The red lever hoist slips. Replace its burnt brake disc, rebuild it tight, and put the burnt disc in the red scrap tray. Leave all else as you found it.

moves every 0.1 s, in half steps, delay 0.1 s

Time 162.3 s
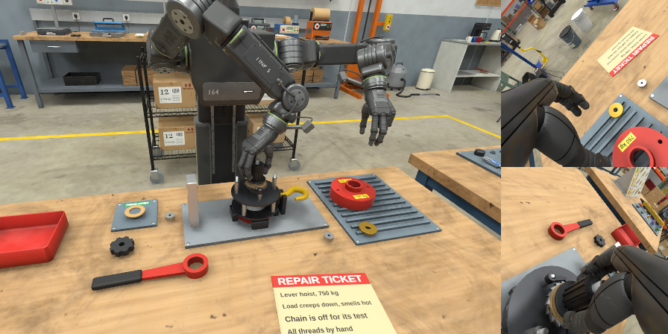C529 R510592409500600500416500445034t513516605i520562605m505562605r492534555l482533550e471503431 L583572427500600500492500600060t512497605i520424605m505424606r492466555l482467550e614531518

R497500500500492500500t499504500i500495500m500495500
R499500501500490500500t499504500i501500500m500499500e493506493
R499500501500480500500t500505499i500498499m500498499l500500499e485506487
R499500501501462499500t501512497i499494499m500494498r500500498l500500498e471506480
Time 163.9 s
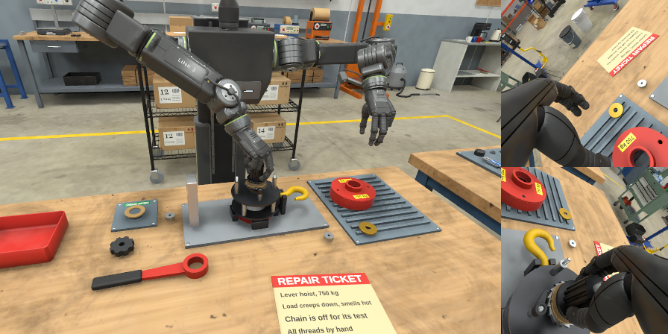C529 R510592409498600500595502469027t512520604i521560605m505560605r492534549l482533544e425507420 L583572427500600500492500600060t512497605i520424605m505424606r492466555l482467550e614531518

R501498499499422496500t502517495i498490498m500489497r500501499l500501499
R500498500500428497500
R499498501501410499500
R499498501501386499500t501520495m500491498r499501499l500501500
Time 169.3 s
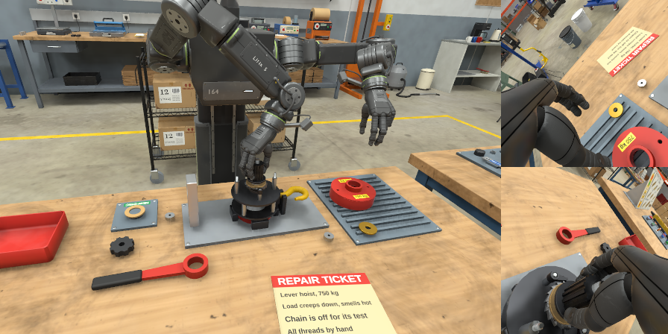C529 R510592409499600500430500428028t514519605i520559605m505559605r491534554l482533549e464503428 L583572427500600500492500600060t512497605i520424605m505424606r492466555l482467550e614531518

R499498501501364499500t500516496i499492498m500492498r500500498l501500498
R498498504501358499500t501518495i499492498r500500498e381512462
R498498504501356499500t501521494i499491498m500491497r500500498l500500498e351546449
R499498501500356497500r500500498l500500498
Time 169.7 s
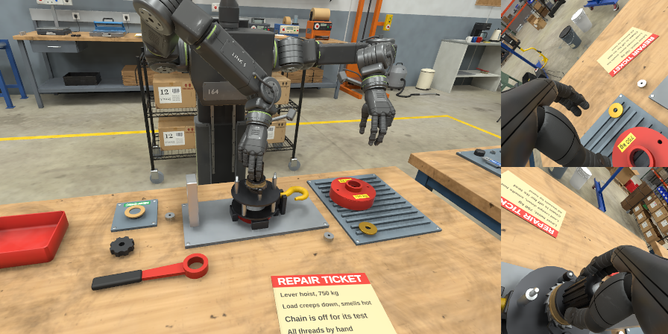C529 R510592409499600501499501400027t513519604i520559605m505559605r492534551l482533547e447504422 L583572427500600500492500600060t512497605i520424605m505424606r492466555l482467550e614531518

R497498500500356497500r500500498
R497498503499358499500r500501498l500501498e395520495
R497500503500362500500e416514500
R496500504501372499500e459492508
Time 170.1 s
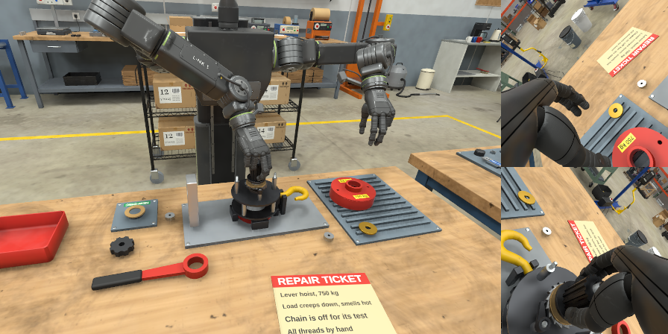C529 R510592409498600500573501431027t513519604i520559605m505559605r492534549l482534545e427508419 L582572427500600500492500600060t512497605i520424605m505424606r492466555l482467550e614531518

R499498501502394496500i499490498r500501499l500501499e480494505
R500498500500412494500e473534492
R501498499500424497500
R500498500501416499500
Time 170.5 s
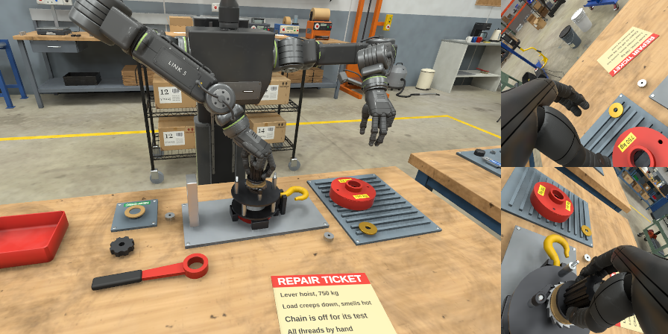C529 R510592409499600499599501485027t513519604i520558605m505559605r492535548l482535544e422512419 L583572427500600500492500600060t512497605i520424605m505424606r492466555l482467550e614531518

R497498500503394500500r500501499l500500499
R499498501503374497500
R499498501503360497500e560596480
R500496503503376497500
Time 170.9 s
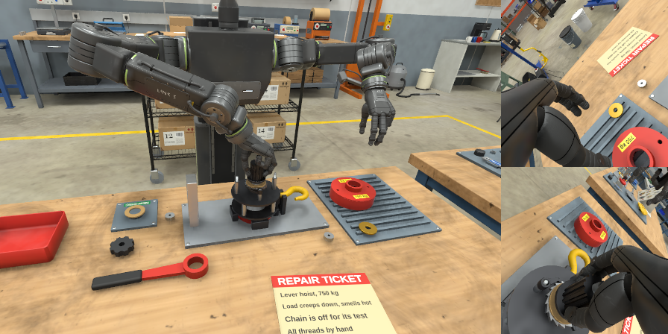C529 R510592408498600499590502544027t514519604i521559605m505559605r492536547l481535543e423531415 L583572427500600500492500600060t512497605i520424605m505424606r492466555l482467550e614531518

R500496503503418497500
hold
hold
hold
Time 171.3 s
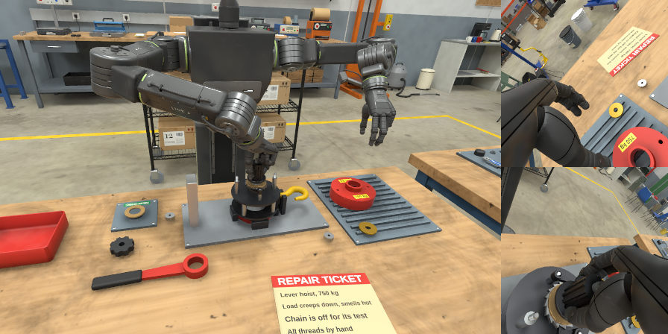C529 R510592408500600501561499579027t514519604i521559605m506559605r492536547l481535543e429536414 L583572427500600500492500600060t512497605i520424605m505424606r492466555l482467550e614530518

hold
R499480501499502501500
R497460503499504501500
R497440503500508500500e496464501
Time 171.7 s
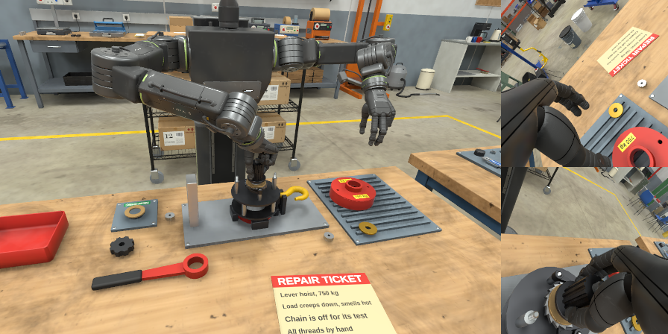C529 R510589408500600500562500579027t514519604i521559605m506559605r492536547l481535543e429534414 L583572427500600500492500600060t512497605i520424605m505424606r492466555l482467550e614530518

R497430503500508500500
R499424501500510500500
R499422501500510500500
R492428500500518500500
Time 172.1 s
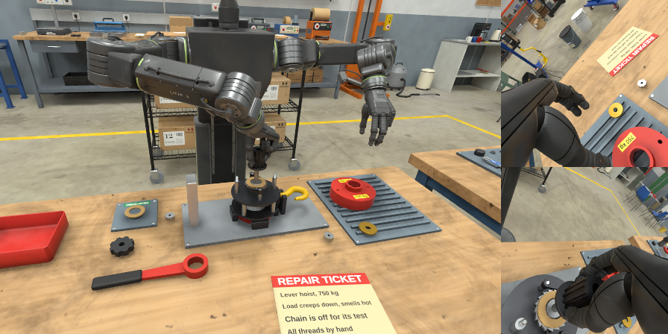C529 R510579408500600500565500576027t513519604i521559605m506559605r492536547l481535543e428528415 L583572427500600500492500600060t512497605i520424605m505424606r492466555l482467550e614531518

R485440495500526500500
R469464487500536500500e453476511
R454488479501542499500e437484514
R442508475501546499500
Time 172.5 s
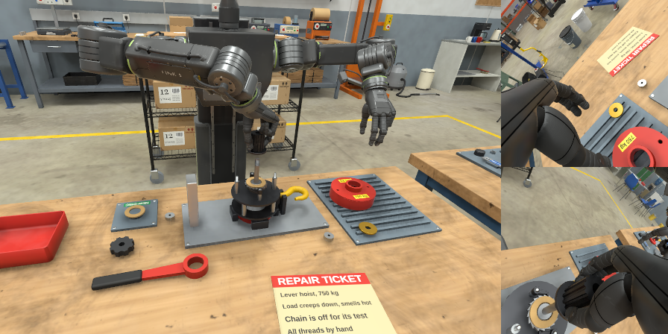C529 R507571407500600500576501565027t513520604i521559605m506559605r492536547l481535543e421523416 L583572427500600500492500600060t512497605i520424605m505424606r492466555l482467550e614531518

R436516472500548500500
R435518470500550500500
R435518470500550500500
R435518470500550500500e431498528
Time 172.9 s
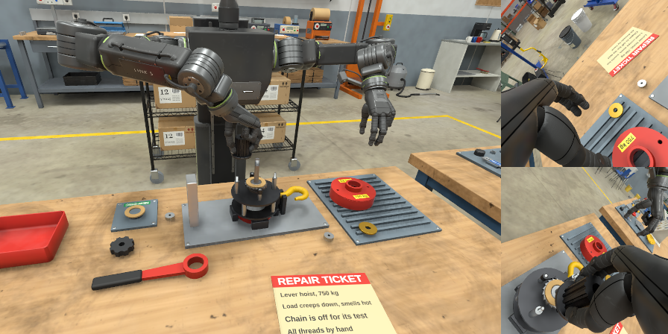C529 R497574402500600500591500541027t513520604i521559605m506559605r492536547l481535543e408523420 L582572427500600500492500600060t512497605i520424605m505424606r492466555l482467550e614531518

R435518470500548500500e435498530
R435518470500548500500t502519495i498489497e439494531
R435518470500548500500
R435518470500550500500
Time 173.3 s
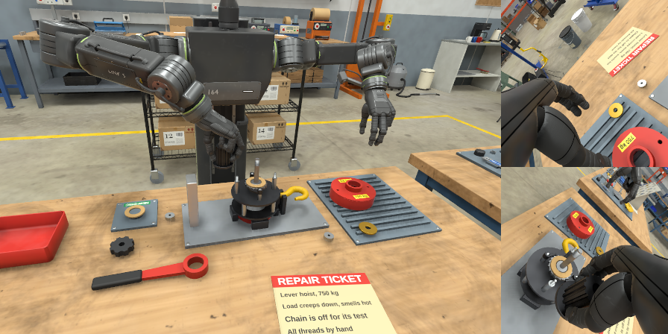C529 R485578396500600501599500511027t513519604i521559605m506559605r492536547l481535543e397523425 L582572427500600500492500600060t512497605i520424605m505424606r492466555l482467550e614531518

R435518470500550500500
R436518472500550500500
R438516470499550501500
R438518470499550501500e465494529
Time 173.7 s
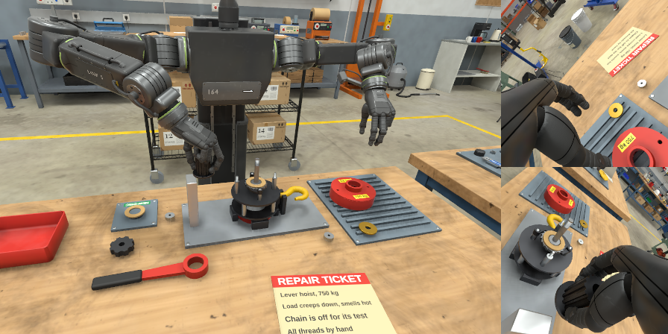C529 R476581391501600501599500485027t513519604i520559605m506559605r492536547l481535543e389523430 L582572427500600500492500600060t512497605i520424605m505424606r492466555l482467550e614531518

R438520470499548501500e466496528
R436530472500548500500e468502527
R439540472500548500500
R440558473500550500500e474526519
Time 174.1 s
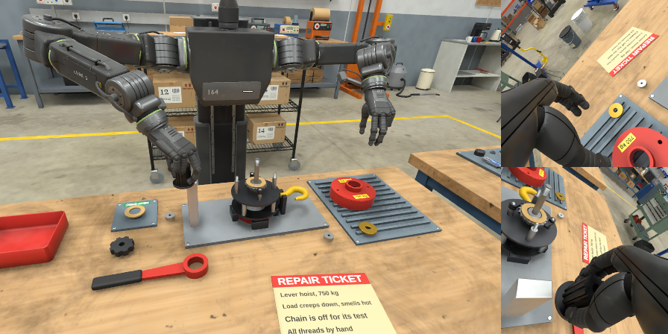C529 R466585386500600500591500458027t513519604i520559605m506559605r492536547l481535543e383523435 L582572427500600500492500600060t512497605i520424605m505424606r492466555l482467550e614531518

R443572473499550501500
R449594476499544501500
R456612481499538501500e499554496
R469620487499526501500e506562489 Le500498497
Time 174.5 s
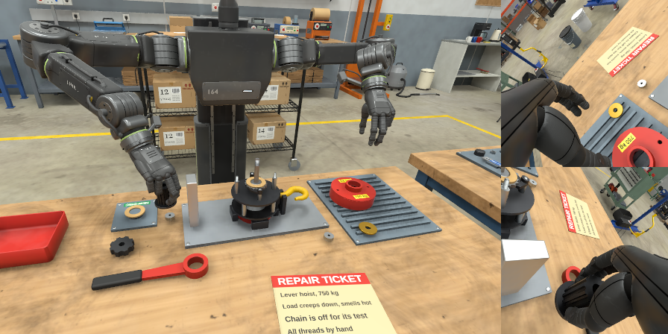C529 R457598381500600500576500435027t513519604i520559605m506559605r492536547l481535543e381530436 L582572427500600500492500600060t512497605i520424605m505424606r492466555l482467550e614531518

R482618495e515558484
R493596498497506500500
R497574503
R500548503
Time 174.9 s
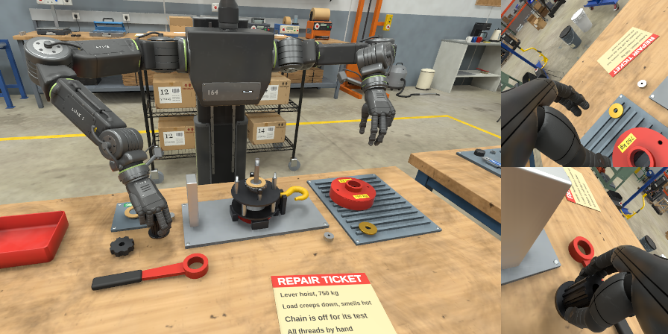C529 R454617380500600500570500429027t513519604i520559605m506559605r492536547l481535543e383538434 L582572427500600500492500600060t512497605i520424605m505424606r492466555l482467550e614531518

R500530503500500500500
R500516503
hold
hold
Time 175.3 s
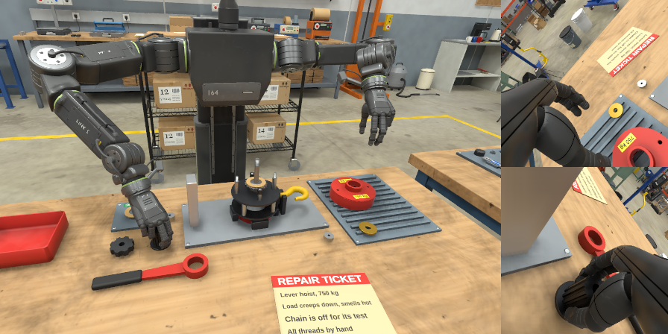C529 R454622380500600500570500429027t513519604i520559605m506559605r492536547l481535543e384540433 L582572427500600500492500600060t512497605i520424605m505424606r492466555l482467550e614531518

R500498503
hold
hold
R500500503500498500500t501510498i499495499m500495499 L478502496500492500500t500506500i500494500m500493500
R500500503500496500500t501500500i500500501m500499500 L454506491500482500500t500508500i500492500m500492500
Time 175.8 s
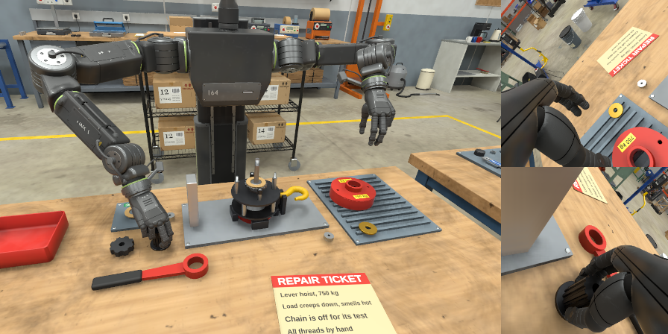C529 R454622380500600500570500429027t513519604i520559605m506559605r492536547l481535543e384540433 L582572427500600500492500600063t512499605i520423605m505423606r492466555l482467550e614531518

R499500501500494500500t500499500i500501500m500501500 L424512482500468500500e494464422
R499494501500494500500t500499500i500502500m500502500 L406514477500460500500e485454395
R499470501t500498500m500502500 L394516472500456500500e474450370
R497442503499496499500t500498500i500503500m500503500 L389516474499456501500e453434359
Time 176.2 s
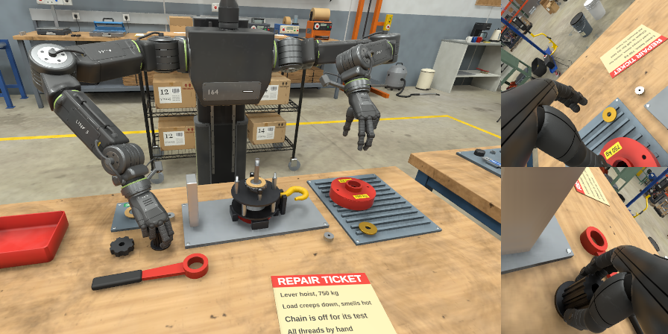C529 R454621380500600500572500431032t513517605i521561606m505561605r492536547l481535543e384539433 L568574423500600501472499596076t512505605i520416605m505417606r492466555l482467550e612524503

R487422515499494499500t500492500i500508500m500508500r500500502l500499503 L388516472499456501500e430416352
R472422531500488500500t499488500i500513500m500513500r500499503e454482547 L391516475499454501500e406404353
R449448557500480500500t499486500i499514500m500513500r500498506l501499505 L392516474500454500500e384402357
R428478576501472501500 L391516475499454499500e360404367
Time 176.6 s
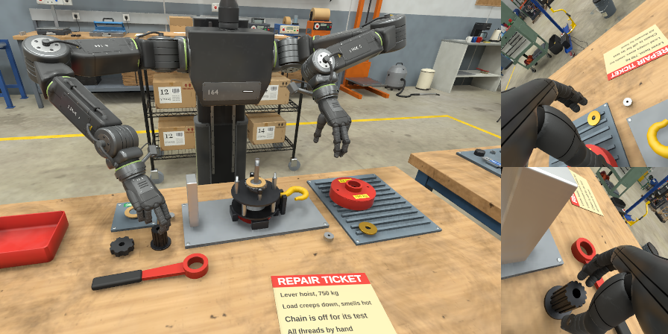C529 R448609385500600499577499437059t513504605i520575606m506575606r492534551l482534547e377535440 L548578418500600501445499584076t512505605i520416605m505417606r492466555l482467550e599510478

R414500592501466501500t500495500r500500503l500500502 L392516474499454499500e341412382
R411508595501464501500r500500502l500500501 L392516474499454499500e328422400
R421510588503468500500r500500502l500500501 L392516474500454500500e324440417
R439508572501474499500 L392516474500454500500e326460431
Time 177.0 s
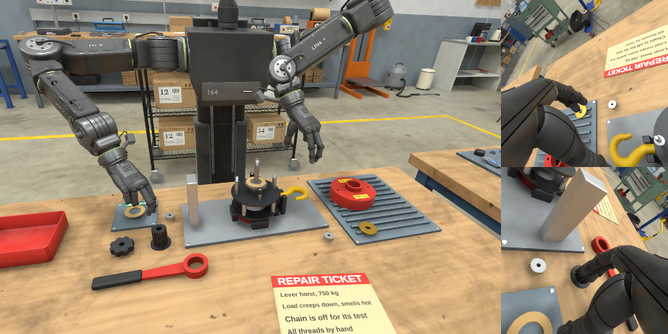C529 R436610398500600499587500450064t513501605i520578606m506577605r492534554l482534548e366538457 L532580413501600501428500569076t512505605i520416605m505417606r492466555l482467550e572496460

R464504546l500500501 L395516474499456501500e338484444
R483502523r500500501l501499501 L399522475499458501500
L417540481499466501500e408550449
L440560487499474501500e440572449
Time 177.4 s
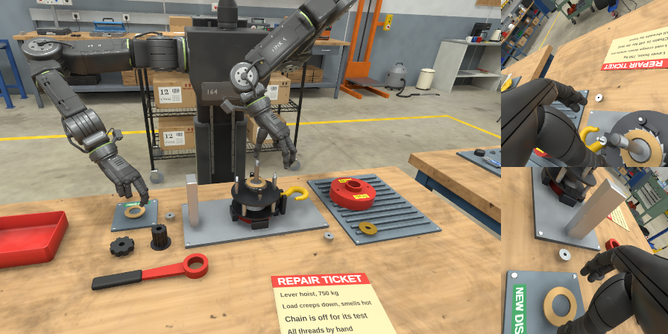C529 R431611404500600500590500456064t513501605i520578606m506577605r492534555l482533550e363539463 L515584409501600500413500549076t512505605i520416605m505417606r492466555l482467550e548497451

L466574493e468578456
L486576499e485572465
L497562503
L501546504
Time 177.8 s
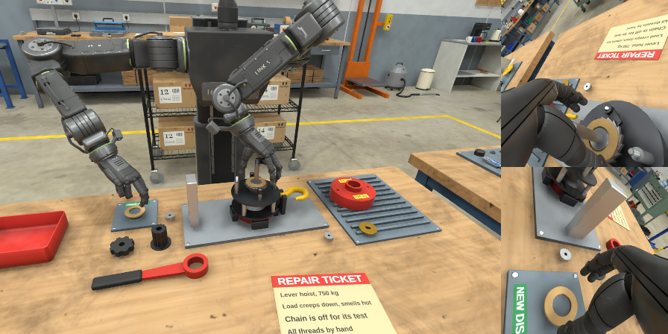C529 R431611404500600500590500456064t513501605i520578606m506577605r492534556l483533550e363539463 L511596408500600500410500543076t512505605i520416605m505417606r492466555l482467550e544508445

hold
L501512501
L501502501
hold
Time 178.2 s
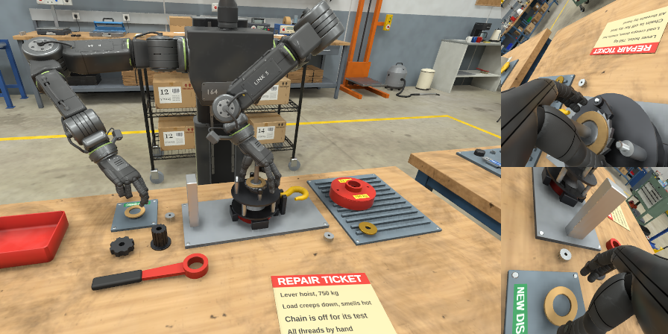C529 R431611404500600500590500456064t513501605i520578606m506577605r492534556l483533550e363539463 L511600408500600500410500544076t512505605i520416605m505417606r492466555l482467550e544511444

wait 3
L503498503
L504498504
hold
hold
L503500503
hold
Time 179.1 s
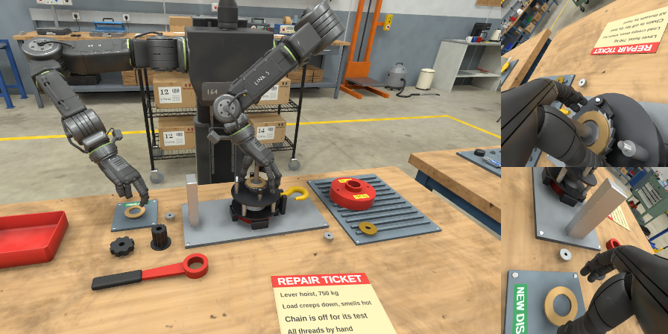C529 R431611404500600500590500456064t513501605i520578606m506577605r492534556l483533550e363539463 L511600408500600500410500544076t512505605i520416605m505417606r492466555l482467550e544511444

hold
Lt500496500i500505500m500504500
hold
Lt500496500i500504500m500504500
Lt500497500i500504500m500505500
Lt500497500i500505500
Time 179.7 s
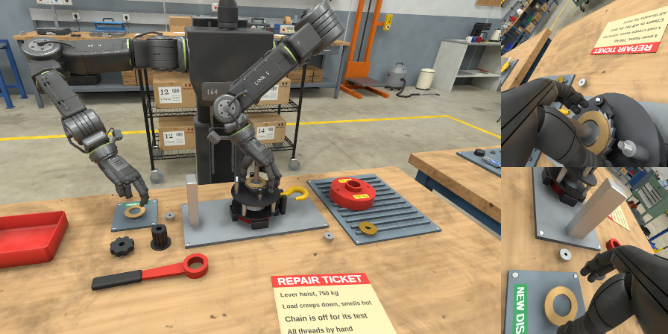C529 R431611404500600500590500456064t513501605i520578606m506577605r492534556l483533550e363539463 L511600408500600500410500544066t513501605i520422605m505422605r492466555l482467550e544511444

Lt500497500m500505500
Lt500497500i500504500m500505500
Lt500497500i500505500m500505500
Lt500502500m500505500
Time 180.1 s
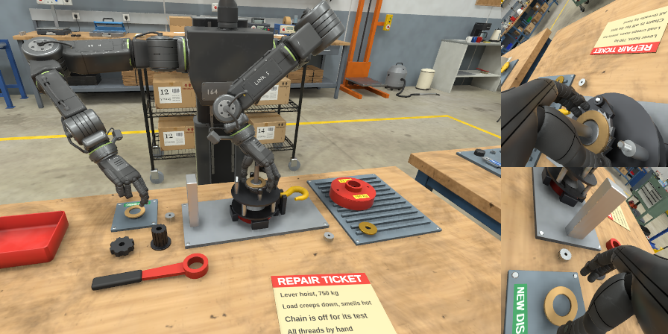C529 R431611404500600500590500456064t513501605i520578606m506577605r492534556l483533550e363539463 L511600408500600500410500544057t512498605i520429605m505428606r492466555l482467550e544511444

Li500505500m500505500
Li500505500m500505500
Li500505500m500505500
Lt500501500i500505500m500506500
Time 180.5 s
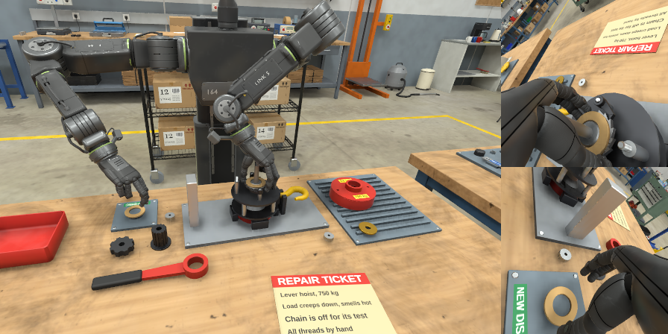C529 R431611404500600500590500456064t513501605i520578606m506577605r492534556l483533550e363539463 L511600408500600500410500544055t512501605i520433606m505433606r492466555l482467550e544511444

Lt500498500i499502499m500502499
Lt501489500i499505499m500505498r500500498l500500499
Lt501480500i499509498m500508497l501500498
R503514503 L500484503t501479500i499511499m500510498r500500497
R503540503 L501462501t501479499i499513498m500511497l501500498e501474510
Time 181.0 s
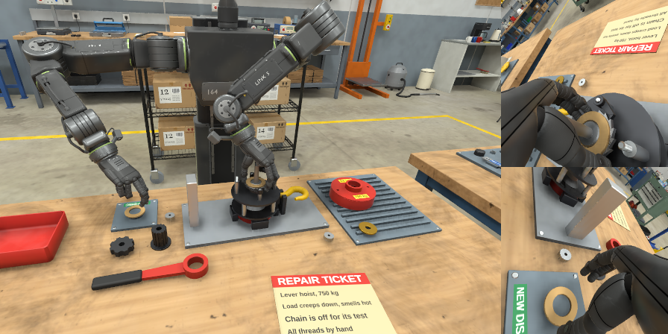C529 R431611404500600500590500456064t513501605i520578606m506577605r492534556l483533550e363539463 L511599408500600500410500544050t512498605i521434605m505436605r492466553l483467548e544510444

R503556503 L501434501r500500498l500500498e501454518
R500554503 L501418501i498513498r500500498l500500498e499438528
R501538504 L500406503m501510498r500500498l500500498e497432532
L501404504e495430537
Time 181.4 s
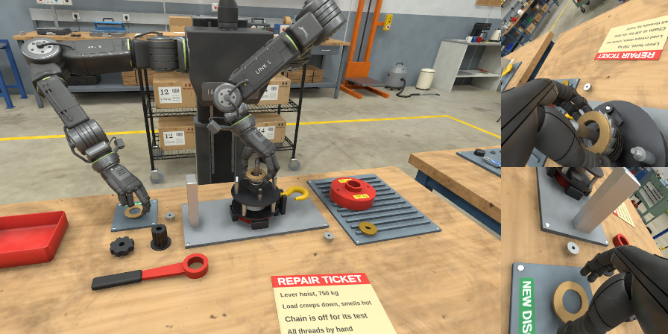C529 R431619404500600500590500456064t513501605i520578606m506577605r492534556l483533550e365539459 L511590408500600500410500544050t512498605i521435605m504437605r492466551l482467546e545501448

R503506503 L511412503500502500500t501478499m501509498r499500498l500499498e498432540
L528432501500506500500e508438541
L555464498501514499500e525454537
L581498497501522499500r500499498l500499499e557480527
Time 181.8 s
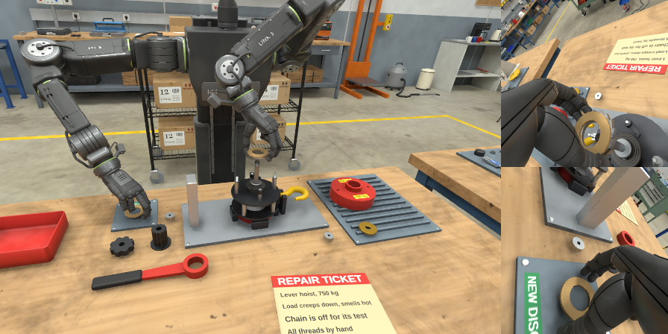C529 R431621404500600500590500456064t513501605i520578606m506577605r492534556l483533550e365539458 L513576408500600499411500546049t512498605i520436605m505437605r491466549l482466544e546491455

L604528495500528500500m500510497e587504518
L618544496500532500500
L623552496500534500500
L625552497500534500500e623546526
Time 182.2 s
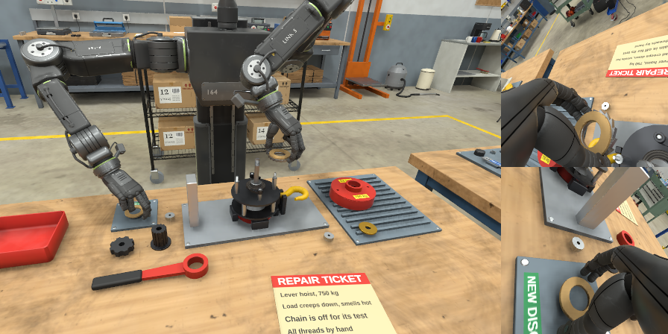C529 R431621404500600500590500456064t513501605i520578606m506577605r492534556l483533550e365540458 L530580406500600500419500559048t512498605i520437605m506437605r492465548l482465543e561492459

L625552497500536500500e643570535
L625552497500536500500e652594545
L628554497500534500500e650606561
L629554496497534500500e635610574
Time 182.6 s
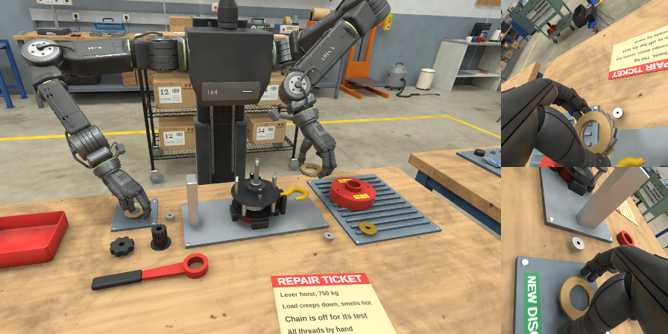C529 R431621404500600500590500456064t513501605i520578606m506577605r492534556l483533550e365540459 L553590405500600501435499576048t512498605i519437605m506437605r492465548l482465543e585505466

L628554495497534500500e619614583
L628554495497534500500e599612588
L628552495499534499500e581606589
Re501504499 L630552495499534499500e564594588
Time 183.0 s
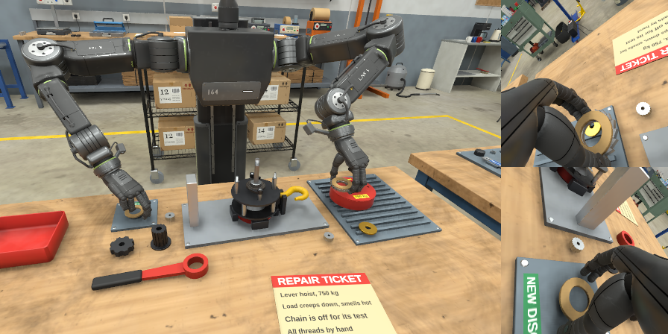C529 R431621404500600500590500456064t513501605i520578606m506577605r492534556l483533550e365539458 L571598404500600501449499586049t512498605i519437605m506437605r492465548l482465543e603523480

L630552495499534499500e543576571
L626554496497534500500
L609560495497530500500e518548538
L584572497497522500500
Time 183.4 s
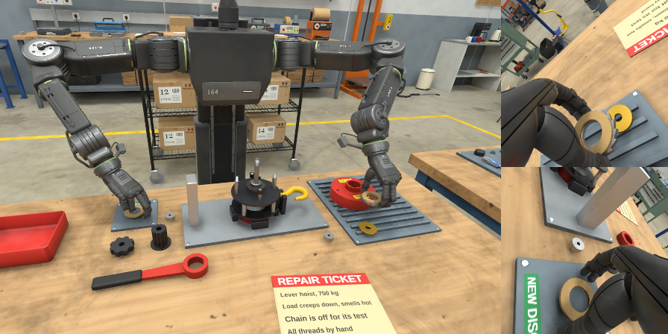C529 R431621404500600500590500456064t513501605i520578606m506577605r492534556l483533550e365540459 L592608403500600501467499594049t512498605i519437605m506437605r492465548l482465543e609533490

L552574498497514500500
L526564498t502478498i501510498m498510497r500499499
L509542498
hold
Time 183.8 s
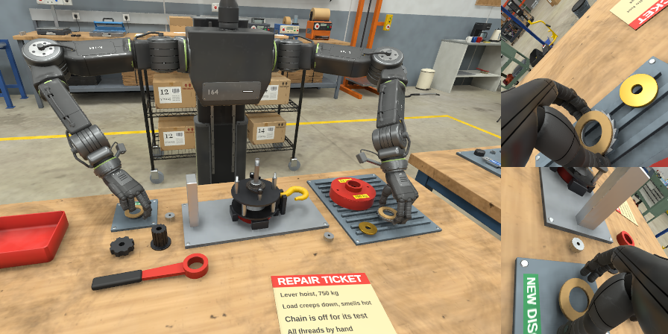C529 R431621404500600500590500456064t513501605i520578606m506577605r492534556l483533550e365540459 L601620403500600500475500597049t512498605i520437605m506437605r492465547l482465543e609539490

L500506500
hold
hold
hold
hold
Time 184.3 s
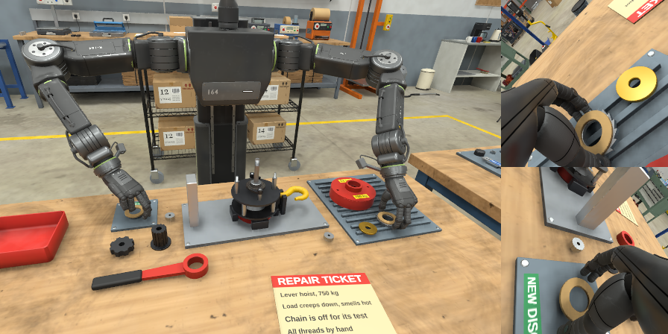C529 R431621404500600500590500456064t513501605i520578606m506577605r492534556l483533550e365540459 L601621402500600500475500597049t512498604i520437605m505437605r492465547l482465543e609540489

L499500501
L497500500
hold
hold
L499500501
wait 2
L500500503500498500500t502488500i500504499m500505499
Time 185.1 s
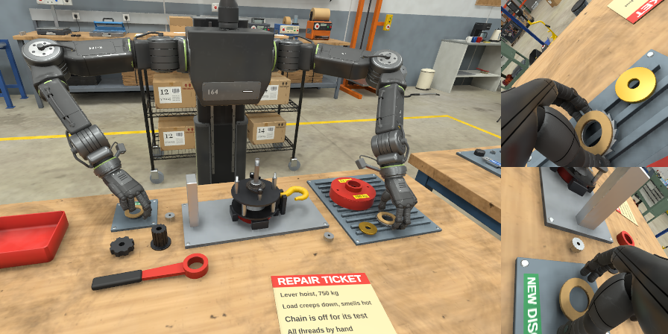C529 R431621404500600500590500456064t513501605i520578606m506577605r492534556l483533550e365540459 L600621402500600500475500597049t512498604i520437605m505437605r492465547l482465543e609540489

L500500503500494500500t501500500i500501500m500501500
L500500503500492500500t500501500i500499500m500499500
L499498501t500502500i500499500m500498500
L499484501500496500500t500502500i500498500m500498500
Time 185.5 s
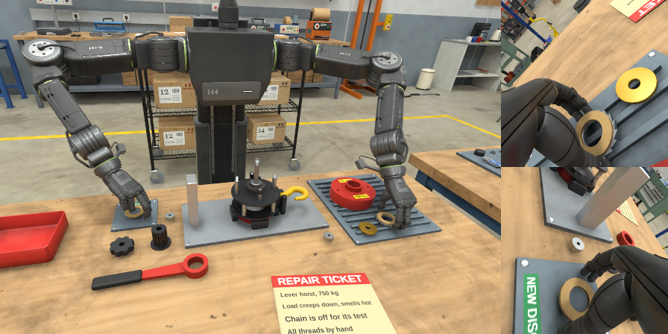C529 R431621404500600500590500456064t513501605i520578606m506577605r492534556l483533550e365540459 L600622402500600500472500596053t512501604i521435605m505435605r492465547l482465543e609540489

L497466503500496500500t500502500i500497500m500497500
L483438502500494500500t500507500i500487500m500487500r500500502l500500502
L460418504500490500500t501509499i500481500m500481500r500501503l500501503
L428414504500480500500i499485500m500483500r500501506l501502503e497466494
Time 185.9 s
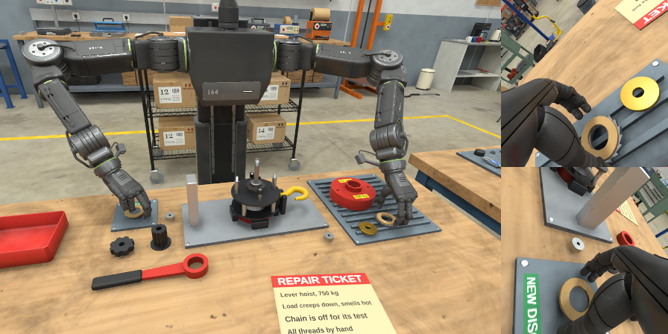C529 R431621404500600500590500456064t513501605i520578606m506577605r492534556l483533550e365540459 L598614402500600500469500595072t512508604i521423606m505423605r492465549l482466545e610537491

L398424507500472500500i499492500l500501504e490470474
L377434507500468500500t501500500i499496500m500496500e480474451
L367440508500464500500t500498501i500498500r500500502l500500503e470478435
L364440508500464500500r500500502e459474419
